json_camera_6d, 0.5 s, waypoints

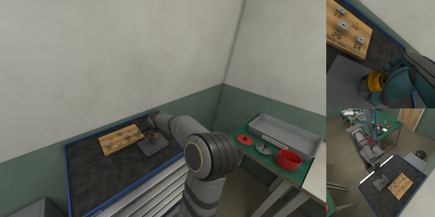R -63 157 733, 0 86 50, -22 -49 84, 27, tips 15 13 104, 13 68 105, 6 37 54. Base. Camera 605, 0 -85 -53
{"arm": {"position": [-0.063, 0.157, 0.733], "rotation": [-0.975, 0.115, -0.190, -0.223, -0.491, 0.842], "gripper": 0.027, "thumb": [0.015, 0.013, 0.104], "index": [0.013, 0.068, 0.105], "middle": [0.006, 0.037, 0.054]}, "base": [0.000, 0.000, 0.000]}

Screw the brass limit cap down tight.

{"arm": {"position": [-0.060, 0.151, 0.733], "rotation": [-0.496, -0.465, 0.733, 0.868, -0.263, 0.420], "gripper": 0.012, "thumb": [0.013, 0.022, 0.104], "index": [0.014, 0.053, 0.104], "middle": [0.006, 0.037, 0.054]}, "base": [0.000, 0.000, 0.000]}
